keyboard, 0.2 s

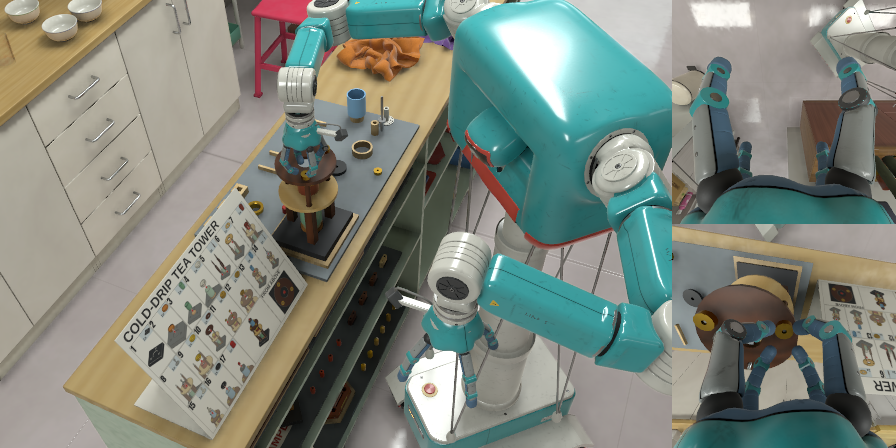R -117 1032 1134, -1 100 -1, -89 -1 -46, 31, tips 0 -22 122, 22 0 122, 0 23 123, -22 0 122. L 124 905 561, 0 100 0, -34 0 94, 126, tips 0 73 123, 73 0 123, 0 -73 123, -73 0 123. Base. Camera 2118, -4 73 68, 100 5 0

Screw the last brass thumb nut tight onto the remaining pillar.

R> d13 r22 w3 q1 z3
